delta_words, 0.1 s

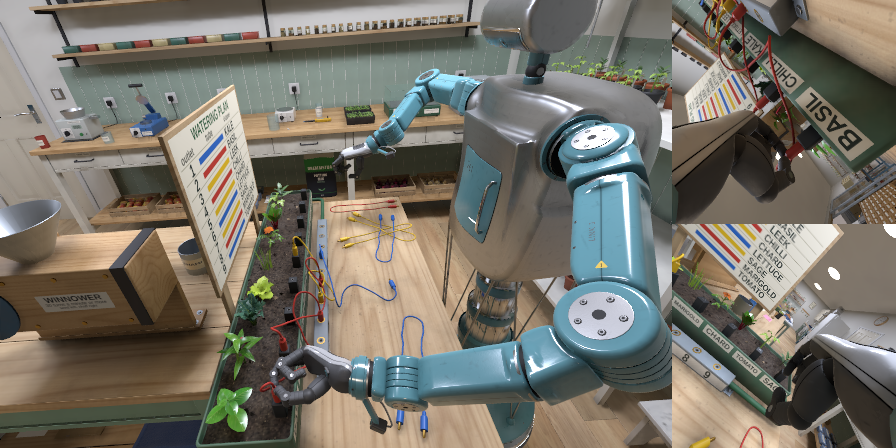R -2 477 1050, -36 93 -1, -93 -36 -3, 12, tips 17 28 106, 18 66 108, 6 44 74. L -142 507 296, -89 1 -45, 45 3 -89, 0, tips 15 -39 106, 19 -54 109, 7 -45 63. Base. Camera 652, -4 54 84, 100 7 0

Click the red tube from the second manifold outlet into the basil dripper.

R right 0 open 1t500499501i500500500m500500500 L up 5 near 3 tipaway 0 open 1t506478484i506524480m500500500 B500500500
